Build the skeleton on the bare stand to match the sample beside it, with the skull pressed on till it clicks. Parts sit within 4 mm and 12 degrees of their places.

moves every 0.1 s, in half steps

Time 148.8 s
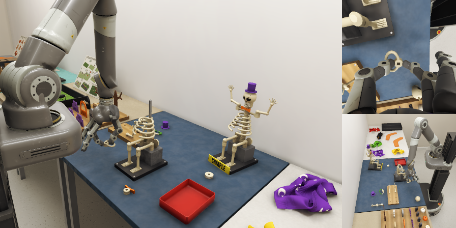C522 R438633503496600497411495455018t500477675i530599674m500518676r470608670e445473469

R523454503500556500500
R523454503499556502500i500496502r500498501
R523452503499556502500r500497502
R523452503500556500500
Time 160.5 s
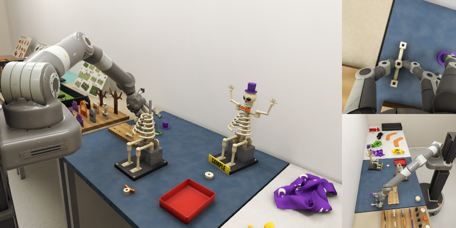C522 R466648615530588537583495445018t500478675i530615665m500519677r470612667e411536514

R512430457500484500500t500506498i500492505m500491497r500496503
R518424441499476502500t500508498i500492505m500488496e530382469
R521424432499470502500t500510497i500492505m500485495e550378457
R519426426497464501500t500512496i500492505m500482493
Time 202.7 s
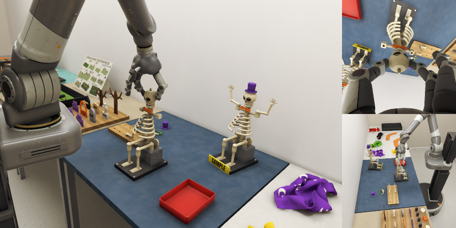C522 R486576502511596525413497550048t500463675i530594676m500534677r470594677e461467397

hold
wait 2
Rt500523493m500465487
R498498499499500497500t500509498m500486497
R499496497497500496500t500499500m500501500
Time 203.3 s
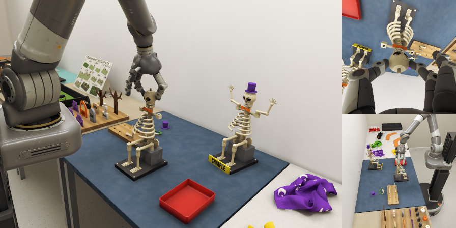C522 R486576502511596525413497550048t500463675i530594676m500534677r470594677e460467397

R499496497t500498500m500502500
Rt500497500m500502500
Rt500496500m500503500
Rt500495500i500513493m500505500r500514493
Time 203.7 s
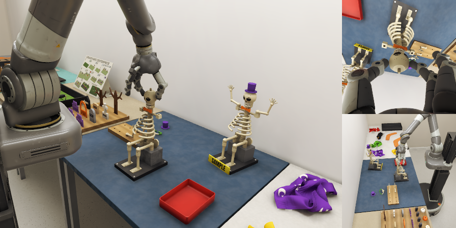C522 R486576501512596524413498550055t500460675i530594676m500538678r470594677e460466398

Ri500517491m500505500r500519489
Ri500522487m500503500r500522486
Ri500517489r500515489
Rt500499501i500513490r500512491
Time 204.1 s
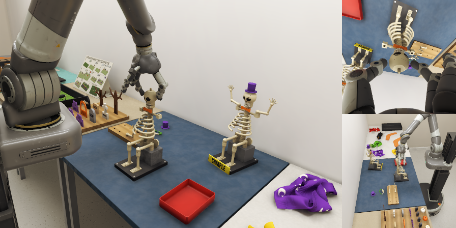C522 R486576501512596524413498550062t500456675i530616664m500542678r470617663e460466398

Rr500507494
R501498503i500504496
R507494517i500503498r500501499
R512494536r500505496
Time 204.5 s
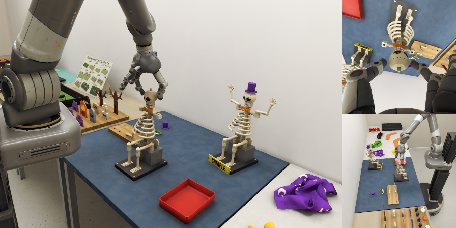C522 R486575503512596524413498550063t500455676i530624657m500542678r470620661e460466399

R515512553r500505496e532512547
R513532561e547522560
R510544566501502498500e547524568
R509550575504504497500
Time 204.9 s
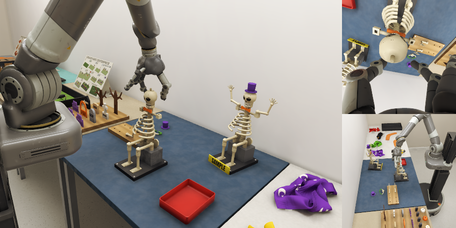C522 R490581516512596524414498550063t500455676i530625657m500542678r470624658e470471412

R508554582505508498500
R510558587506514497500
R512562593510518494500
R510564596511520492500
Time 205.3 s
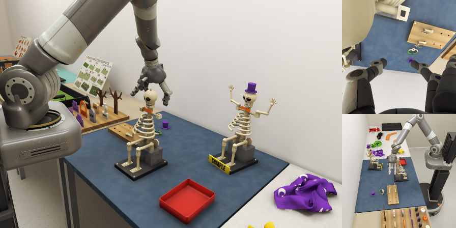C522 R492594536516595526419498559063t500455676i530625657m500542678r470623658e477478433

R510564596511520492500e513544598
R511564594511520492500e510552596
R512564595511520492500e502554598
R510564596511520492500e495558597
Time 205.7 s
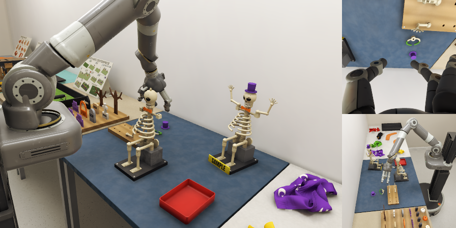C522 R495609557525592529429497571063t500455676i530625657m500542678r470623658e480490455

R510564596509520491500e489564596
R512564595510520490500e483572595
R512564595510520490500
R511564594509518491500
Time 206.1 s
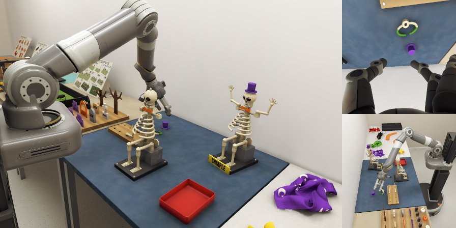C522 R498623578535589529441497581063t500455676i530625657m500542678r470623658e477506477

R509564593506516492500
R510560583506510494500
R508556566505504496500
R508548536
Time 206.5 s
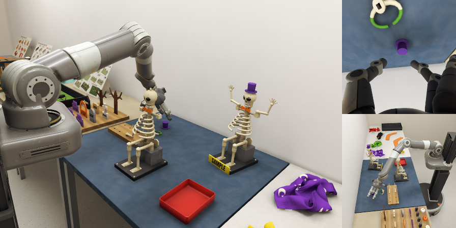C522 R501637597541587528448497585063t500455676i530625657m500542678r470623658e470525492

R503540511
R502524501
hold
hold
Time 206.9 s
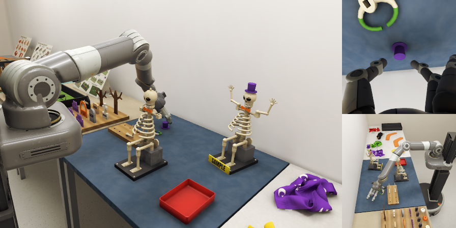C522 R501642598541586529448496585063t500456676i530625657m500542678r470623658e469530494

hold
R499514502t500504500m500497501e504516500
R497528505502500501500t500505500m500496501
R498534504t500505500m500495500
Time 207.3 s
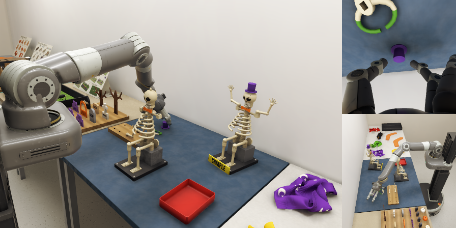C522 R501646599541587529448496585059t500458676i530625657m500540678r470623658e469533495

R501530503t500501500m500499500
R501524498t500508498i500498502m500488497r500499500
R500516500t500503500i500499500m500497500r500501499
R500508500t500510498i500498501m500487497r500500499
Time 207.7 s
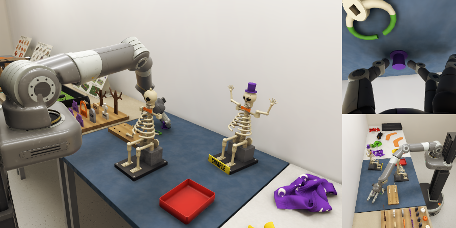C522 R501651599541586530448495585045t500463675i530623658m500532677r470620661e469537496

Rt500500501i500502498m500503501r500503497
Ri500503497r500505496
Ri500503497r500505496
Rt500504500i500504496m500496501r500505495
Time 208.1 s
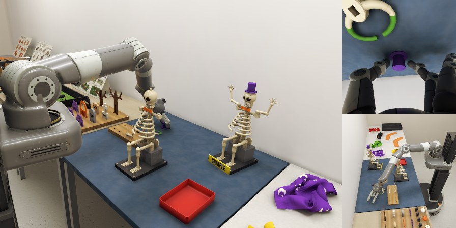C522 R501651599541586530448495585046t500464676i530620661m500534678r470621660e469537496

Rt500513500m500489501
Rm500488500
Rt500503499m500496499r500501499
Rt500507498i500503498m500489496r500497503
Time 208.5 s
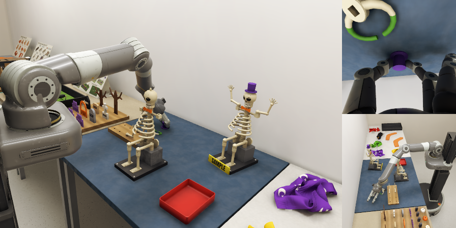C522 R501651599541586530448495585030t500473676i530619662m500526679r470624657e469537496

Rt500512495i500499501m500480492r500494505
R498496499t500516494i500495504m500477491r500493506
R499476493500502500500i500491507m500478492r500492506
R498450483500504500500t500515495i500491506r500492506
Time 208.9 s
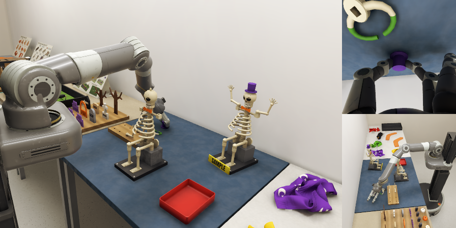C522 R501649598541586530448495585027t500474675i530616665m500524677r470617663e469535495

R497424464500512500500i500493505r500492506
R495410445500520500500i500494504r500492505e509410466
R495402434499526502500i500493505r500492505
R494400431499532502500i500495503r500492505
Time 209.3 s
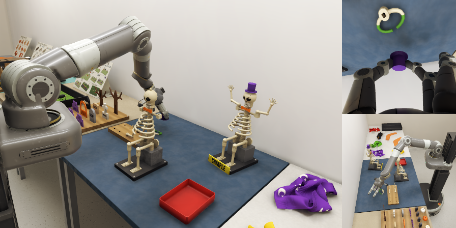C522 R500630587544586525460494591026t500474675i530607671m500524677r470607670e470516488

R492398430497534501500i500498501r500492505
R492398430497534501500i500502498r500492504
R494398431497536501500e479424459
R492400430497536501500e480430457
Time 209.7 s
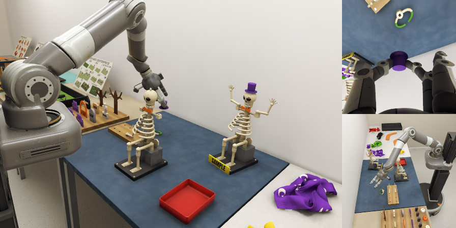C522 R498608572549586513484494599026t500474675i530601675m500524677r470598675e466496479

R492402426497534501500r500497501e474430455
R490406422497534501500e471432453
R488410416497536501500e470436450
R487416414497536501500e467440448
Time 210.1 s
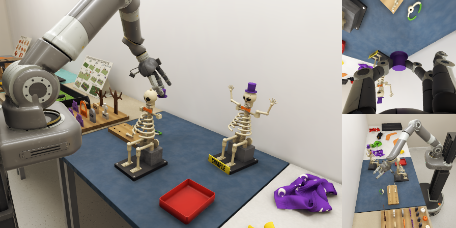C522 R495587554550586500510494599026t500474675i530601674m500524677r470595676e460480467

R486422408497534501500e464442444
R482426402497534501500e461444441
R482432397497534501500
R482438395497532501500
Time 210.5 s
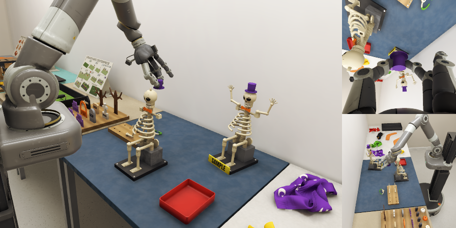C522 R492571533549586488534494594026t500474675i530601674m500524677r470595676e451467453

R480444394497526501500
R478446393497518501500
R479454400497510501500
R481468417
